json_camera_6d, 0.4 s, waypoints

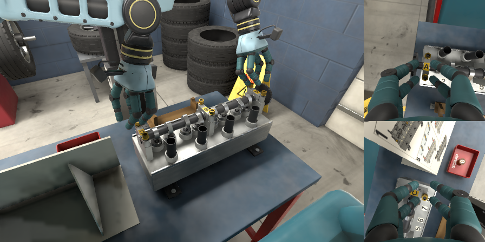R -118 -7 467, -20 85 48, -71 -46 53, 21, tips 19 -18 131, 19 19 131, -19 18 131, -19 -18 131. L 223 -124 597, 27 91 31, -81 39 -43, 21, tips 19 19 131, 19 -18 131, -19 -18 131, -19 18 131. Base. Camera 509, 0 -75 -66
{"right": {"position": [-0.118, -0.007, 0.467], "rotation": [-0.672, 0.239, -0.701, -0.714, -0.460, 0.527], "gripper": 0.021, "thumb": [0.019, -0.018, 0.131], "index": [0.019, 0.019, 0.131], "middle": [-0.019, 0.018, 0.131], "ring": [-0.019, -0.018, 0.131]}, "left": {"position": [0.223, -0.124, 0.597], "rotation": [0.512, 0.139, -0.848, -0.815, 0.391, -0.428], "gripper": 0.021, "thumb": [0.019, 0.019, 0.131], "index": [0.019, -0.018, 0.131], "middle": [-0.019, -0.018, 0.131], "ring": [-0.019, 0.018, 0.131]}, "base": [0.000, 0.000, 0.000]}

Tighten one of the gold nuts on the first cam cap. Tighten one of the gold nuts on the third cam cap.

{"right": {"position": [-0.103, -0.003, 0.463], "rotation": [0.230, 0.398, -0.888, -0.971, 0.159, -0.180], "gripper": 0.020, "thumb": [0.019, -0.018, 0.131], "index": [0.019, 0.019, 0.131], "middle": [-0.019, 0.018, 0.131], "ring": [-0.019, -0.018, 0.131]}, "left": {"position": [0.228, -0.132, 0.603], "rotation": [0.855, -0.425, -0.298, 0.066, 0.659, -0.750], "gripper": 0.021, "thumb": [0.019, 0.019, 0.131], "index": [0.019, -0.018, 0.131], "middle": [-0.019, -0.018, 0.131], "ring": [-0.019, 0.018, 0.131]}, "base": [0.000, 0.000, 0.000]}
